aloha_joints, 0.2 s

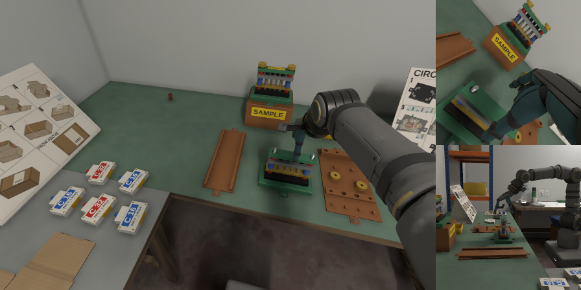R joints -36 -9 -24 106 -13 46 17, 469 67 953, -1 2 -100, 100 1 -1, 59, tips 13 -10 103, 13 87 105, 5 37 64. Torso joints 368. Base. Camera 20 178 1345, 71 17 -69, 23 -97 0
[-0.636, -0.158, -0.427, 1.857, -0.221, 0.809, 0.293, 0.73, 0.013, -0.010, 0.103, 0.013, 0.087, 0.105, 0.005, 0.037, 0.064, 0.368, 0.000, 0.000, 0.000]

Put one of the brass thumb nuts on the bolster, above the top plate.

[-0.635, -0.160, -0.434, 1.837, -0.210, 0.828, 0.271, 0.63, 0.013, -0.003, 0.104, 0.013, 0.079, 0.106, 0.005, 0.037, 0.062, 0.368, 0.000, 0.000, 0.000]
